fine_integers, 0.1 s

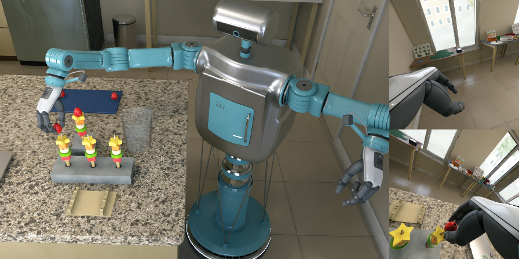R 658 -363 215, -1 14 -99, 100 8 0, 22, tips 15 26 125, 21 63 126, 4 64 126. L 456 509 291, 34 -37 -87, -73 -68 0, 14, tips 15 -27 124, 15 -67 125, 7 -44 74. Base. Camera 1206 553 991, -65 -44 -62, -58 81 4
65791,-36268,21459,-20505,-22307,-1472,2223,1495,2609,12457,2100,6281,12567,382,6383,12552,45614,50879,29085,26110,-11404,6957,1381,1516,-2663,12423,1537,-6703,12519,651,-4384,7449,0,0,0

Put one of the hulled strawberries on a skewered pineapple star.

65238,-35713,20916,-20525,-22346,-1579,713,1496,3123,12356,2079,5968,12481,414,6204,12465,45625,50904,29112,26110,-11403,6957,1437,1497,-2663,12424,1583,-6613,12516,645,-4389,7401,-1,0,0
